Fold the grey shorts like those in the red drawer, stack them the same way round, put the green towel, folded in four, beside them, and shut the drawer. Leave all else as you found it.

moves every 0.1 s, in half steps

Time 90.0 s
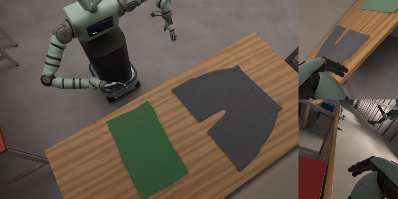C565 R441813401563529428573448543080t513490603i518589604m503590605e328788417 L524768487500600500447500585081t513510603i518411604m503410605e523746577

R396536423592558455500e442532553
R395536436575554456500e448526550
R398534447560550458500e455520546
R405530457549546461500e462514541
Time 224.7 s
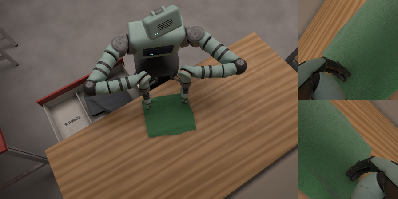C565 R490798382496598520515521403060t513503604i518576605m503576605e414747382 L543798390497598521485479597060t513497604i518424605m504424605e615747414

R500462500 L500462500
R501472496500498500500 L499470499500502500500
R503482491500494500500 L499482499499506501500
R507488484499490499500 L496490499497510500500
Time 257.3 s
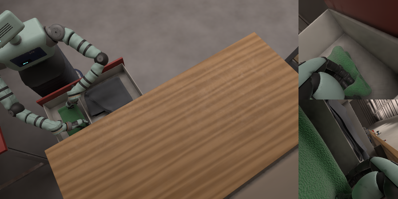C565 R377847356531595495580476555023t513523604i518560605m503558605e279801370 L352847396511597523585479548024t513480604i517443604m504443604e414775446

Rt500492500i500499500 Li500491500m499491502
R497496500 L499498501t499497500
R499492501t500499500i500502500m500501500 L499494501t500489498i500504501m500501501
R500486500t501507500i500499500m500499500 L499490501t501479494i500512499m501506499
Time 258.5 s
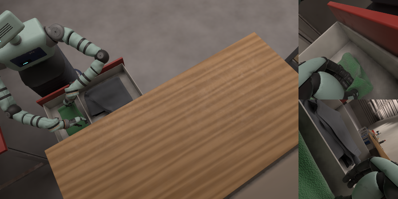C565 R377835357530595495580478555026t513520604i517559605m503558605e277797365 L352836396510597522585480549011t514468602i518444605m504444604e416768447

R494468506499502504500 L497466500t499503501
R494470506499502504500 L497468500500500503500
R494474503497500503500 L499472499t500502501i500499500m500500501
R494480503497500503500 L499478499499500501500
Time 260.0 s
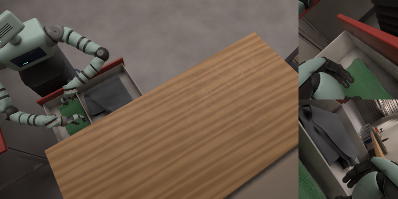C565 R376827357526596491582483555026t513520604i517559605m503558605e276794362 L352827395508597521585482549026t513480604i518441605m503441605e418764447

R493476501504504501500 L496478496497498503500
R490464499504504501500 L496468496496500501500
R489454497506506503500 L496462493494500503500
R484448496506510506500 L496456493493500504500
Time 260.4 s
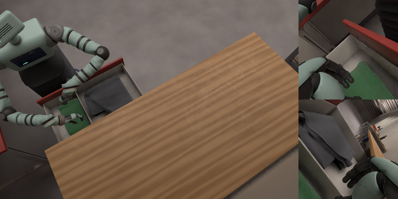C565 R374820357524597494584483551026t513520604i517559605m503558605e275791359 L351821394506598518585486550026t513480604i518441605m503441605e418761448

R479442496507512507500 L493452493493500504500
R477442495507514507500 L491456494492498503500
R476446493507516507500 L491464497492498503500
R472448492507518507500 L492468500492500503500
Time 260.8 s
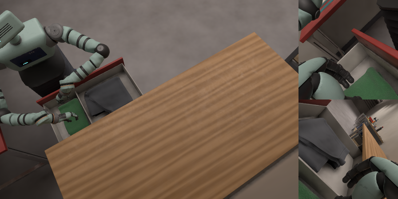C565 R369808356518598497590485541026t513520604i517559605m503558605e271785354 L350812392503599512585491552026t513480604i518441605m503441605e419757449

R467452490506518508500 L492470500493498501500
R463452489504520510500 L490472501494498503500
R459454488504522510500 L489476503494498503500
R457456486504522510500 L489478503493498501500e501488501
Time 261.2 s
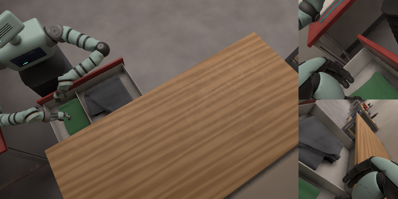C565 R361798353511599498596490525026t513520604i517559605m503558605e265777349 L348806392501600507585496553026t513480604i518441605m503441605e420754450

R456460485506524511500 L489480503493498501500
R457466486503522511500 L489486503493498501500
R462472488501518510500 L492490503494498500500
R470480490503516508500 L493494504497498500500
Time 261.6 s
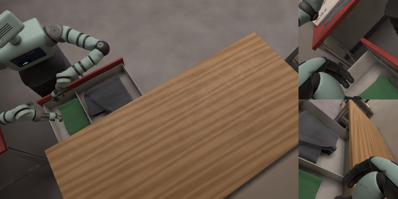C565 R352791350503600499600497508026t513520604i517559605m503558605e258770346 L346803392500600501584499555026t513480604i518441605m503441605e420752451

R479486493503512506500 L494496503497498500500
R487492496
hold
hold
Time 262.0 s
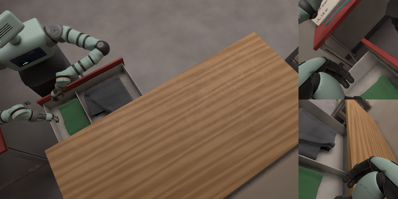C565 R349790348500600500600500503026t513520604i517559605m503558605e256768345 L346803392500600500583500556026t513480604i518441605m503441605e421753451

hold
B496499500
B484498500
B469497501
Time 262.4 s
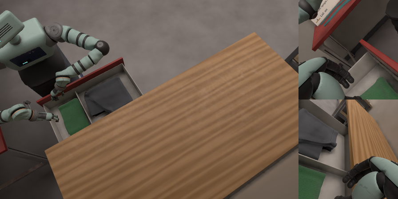C565 R347791351500600501600500503026t513520604i517559605m503558605e254768347 L343804395500600501583500556026t513480604i518441605m503441605e419752453

B457495502
B450494502
B450494501
B457495501
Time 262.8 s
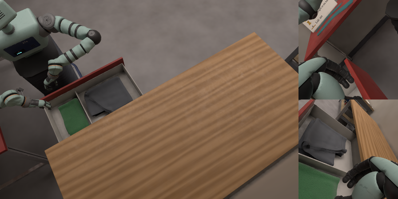C565 R333789370501600500600499504026t513520604i517559605m503558605e242768364 L329803414501600500583500556026t513480604i518441605m503441605e406752470

B470497501
B486499500
hold
hold
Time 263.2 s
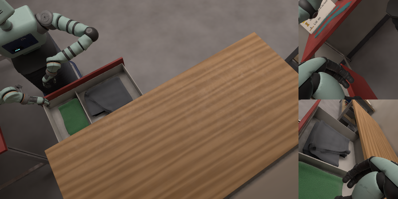C565 R331790374500600501600500504026t513520604i517559605m503558605e238768370 L327804417500600501583500556026t513480604i518441605m503441605e401753477

hold
hold
hold
hold
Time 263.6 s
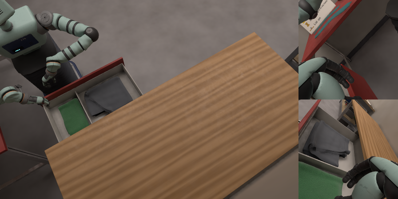C565 R330789374500600500600500504026t513520604i517559605m503558605e237768370 L326803418501600500583500556026t513480604i518441605m503441605e401752477

hold
hold
hold
L489500509t500499500m500502500
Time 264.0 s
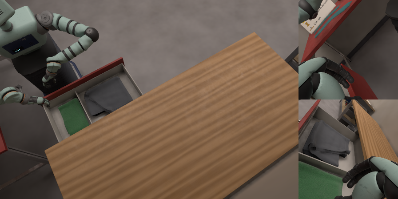C565 R330790374500600500600500504026t513520604i517559605m503558605e237768370 L326803418500600500583500556026t513480604i518441605m503441605e401753477

L476506516499498501500t500496500i500504500m500505500
L468514521497498503500m500505500
L466520526496496504500t500496500m500505500
L471524527496492507500t500497500i500504500m500505500
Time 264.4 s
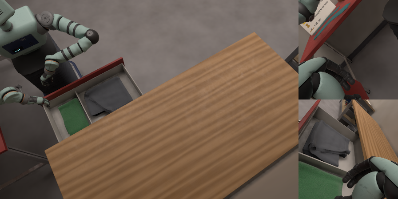C565 R330790374500600500600500504026t513520604i517559605m503558605e237768370 L320808422498600498581503558017t513476604i518445605m503447605e401756476

L479532524494490509500t500497500i500504500m500505500
L492542520492486509500m500505500
L502548518490482510500t500497500i500504500m500505499
L510552515489478511500t500497500i500504500m500505499
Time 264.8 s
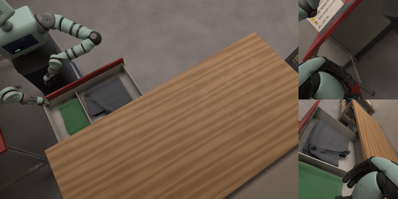C565 R330790374500600500600500504026t513520604i517559605m503558605e237768370 L318818426491599491573513567009t513473604i518450605m503453605e401768483

L511552514487476513500t500497500i500504500m500505500
L513542513486474511500t500496500i500504500m500504500
L514528514486474511500i500504500m500503500
L519514515487476510500t500496500i500504500m500502500
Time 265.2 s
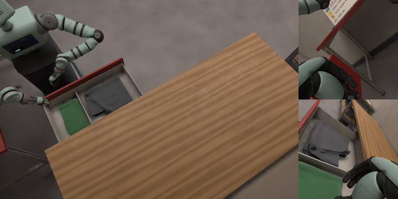C565 R330790374500600500600500504026t513520604i517559605m503558605e237768370 L322826428484597479557526578001t513469604i518454605m503457605e400782499

L520504517486478509500t500496500i500505500
L520500517483478509500t500496500
L523500517483476509500t500496500
L527500518483476509500t500497499i500504499m500502500
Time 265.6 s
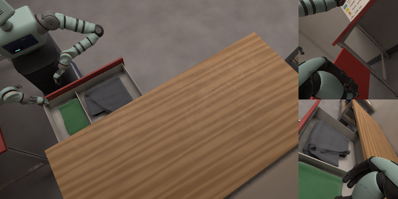C565 R330790374500600500600500504026t513520604i517559605m503558605e237768370 L327827432482592465540539583000t513466605i518457606m503458605e396789516

L530500518485478507500t502485494i499511495m500505497
L531500517483478506500t501492497i499507497m500503498
L533500515483476506500t500497499i499503499m500500499
L535500515484476504500
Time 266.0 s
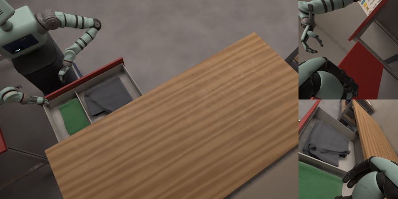C565 R330790374500600500600500504026t513520604i517559605m503558605e237768370 L335827435485586452524551583000t512464604i518458606m503459604e389793534

L534500514484476502500
L533500512486476500500t501498499m500501500
L533500510487474499500i500503499
L535500507487474499500
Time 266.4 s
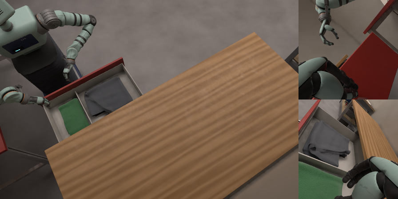C565 R330790374500600500600500504026t513520604i517559605m503558605e237768370 L343827437494581441508559580000t512466604i518458605m503459605e377798548

L535500507487474499500
L535500507489474497500
L537500505490474499500
L538498504489474500500
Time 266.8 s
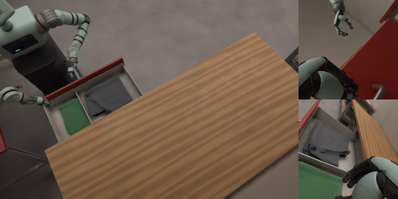C565 R330790374500600500600500504026t513520604i517559605m503558605e237768370 L352827438506576435494565576000t512466604i519458605m503459605e362804556

L538498504487474499500i499502499
L534498503489476497500
L530498501491480497500
L523498503493484499500
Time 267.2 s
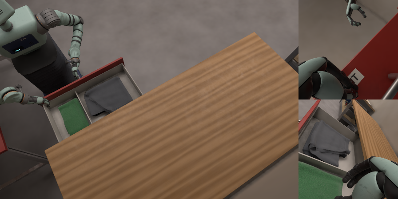C565 R330790374500600500600500504026t513520604i517559605m503558605e237768370 L360827439518571432483571569000t512466604i518460605m503460605e347809558

L516498501494488500500t501497499
hold
hold
hold
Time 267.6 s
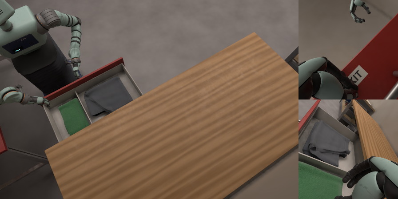C565 R330790374500600500600500504026t513520604i517559605m503558605e237768370 L361827439521570431480572567000t512467604i518460605m503460605e342811558

L500498500t500497499i501500500e513500496
L501496496i501499500
L503496494500498500500
L504498493
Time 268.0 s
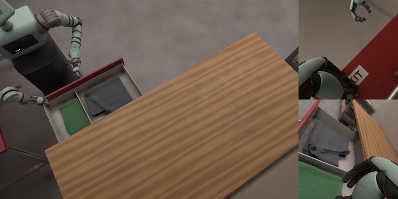C565 R330790374500600500600500504026t513520604i517559605m503558605e237768370 L362827438521570431479572567000t512467604i518460605m503460605e344811557

L506498489
L508496483500498500500
L513498479
L518498473499498499500
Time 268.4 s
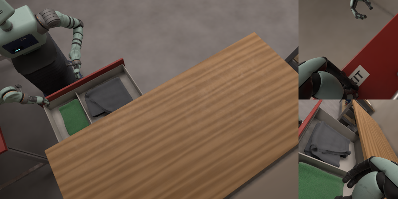C565 R330789374500600500600500504026t513520604i517559605m503558605e237768370 L364827434522569431479572566000t512467604i518460605m504463603e347813553

L521500470499498499500
L521500467499498499500
L522498466
L525498463497498500500
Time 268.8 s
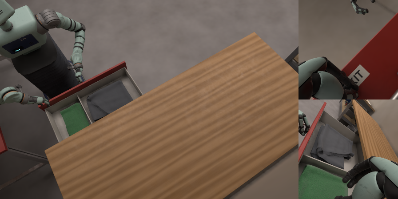C565 R330790374500600500600500504026t513520604i517559605m503558605e237768370 L369827427523568431479573565000t512467604i518460605m504463603e351816547

L525498460497496500500
L527498459
L528498457500496500500
L529498456499496499500
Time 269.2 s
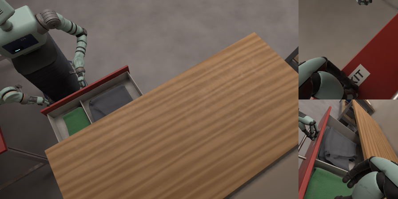C565 R330790374500600500600500504026t513520604i517559605m503558605e237768370 L375827417525567431477574563000t512467604i518460605m504463603e354819537

L531496454499496499500i500499500
L531496454499496499500
L532498453499496499500m500496502e524504447
L532498453500496500500
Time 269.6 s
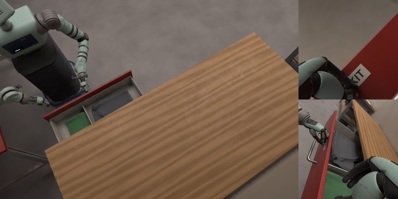C565 R330789374500600500600500504026t513520604i517559605m503558605e237768370 L381828407528566431475575562000t512468604i518460605m504463603e358821527

L532496453500494500500
L532496453
L531496454499496499500
L531496454
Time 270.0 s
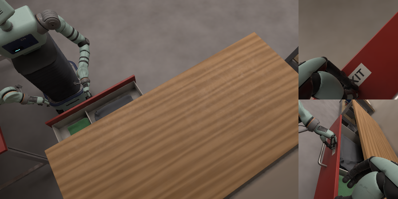C565 R330790374500600500600500504026t513520604i517559605m503558605e237768370 L387828398530566431474575560000t512468604i518460605m504463603e361822516

L531496454499498499500t501497498
L531496454499496499500
L532496453
L532496453500498500500m499496502
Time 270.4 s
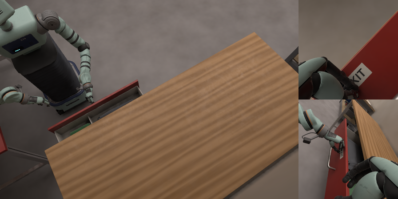C565 R330790374500600500600500504026t513520604i517559605m503558605e237768370 L395827387532565431473576559000t512468603i518461605m504463603e363821505

L531498454499496501500
L531498454
L529496456499498499500
L528496457
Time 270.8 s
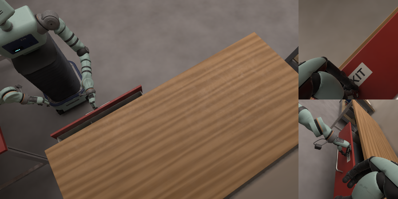C565 R330790374500600500600500504026t513520604i517559605m503558605e237768370 L401828377533564431472577558000t512468603i518461605m504464603e363820494

L527496462500498500500e511482452
L525496466500496500500
L522496469
L521496470
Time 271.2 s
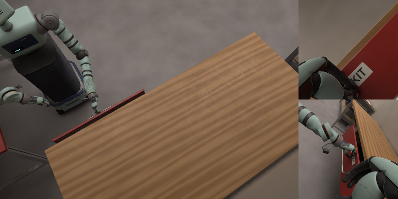C565 R330790374500600500600500504026t513520604i517559605m503558605e237768370 L406828369534564431471577557000t512468603i518461605m504464603e364817485

L521496473500498500500m500496502
L520496474
L515496479
L511496483
